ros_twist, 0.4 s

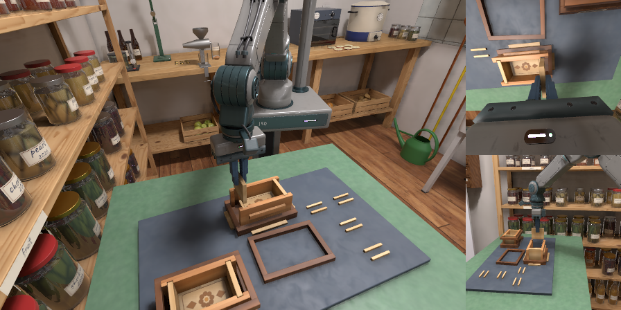R 609 -189 152, 0 0 -100, 30 -95 0, 9. Base. Camera 1031 -204 516, -82 1 -57, 4 100 -5

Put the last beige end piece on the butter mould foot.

twist: {linear: {x: 0.000, y: 0.000, z: -0.018}, angular: {x: 0.00, y: 0.00, z: 0.00}}
gripper: {position: 0.000}
cmd_vel: {linear: {x: 0.000, y: 0.000}, angular: {z: 0.000}}
